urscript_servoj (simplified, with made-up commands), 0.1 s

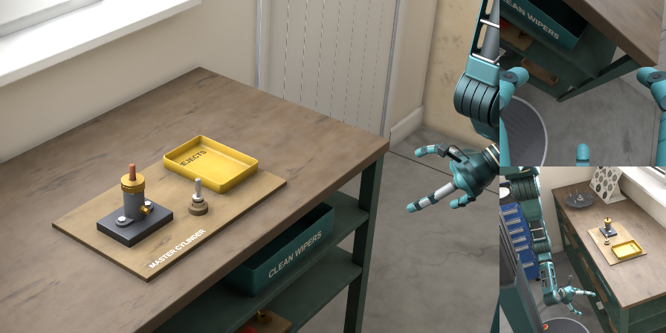R joints 86 -15 75 27 -109 -34, 239 -61 8, 72 13 -68, 26 -96 9, 138, tips 0 -77 153, 67 39 153, -67 39 153. Torso joints 834. Base. Camera -649 1167 979, 65 -54 -54, -62 -78 2
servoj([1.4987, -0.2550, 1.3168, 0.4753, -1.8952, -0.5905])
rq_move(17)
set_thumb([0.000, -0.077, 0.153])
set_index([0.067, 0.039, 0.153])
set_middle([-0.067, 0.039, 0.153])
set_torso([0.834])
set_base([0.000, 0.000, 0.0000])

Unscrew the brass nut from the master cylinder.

servoj([1.2909, -0.3549, 1.4974, 0.6405, -1.8522, -0.2934])
rq_move(46)
set_thumb([0.000, -0.069, 0.153])
set_index([0.058, 0.034, 0.153])
set_middle([-0.058, 0.034, 0.153])
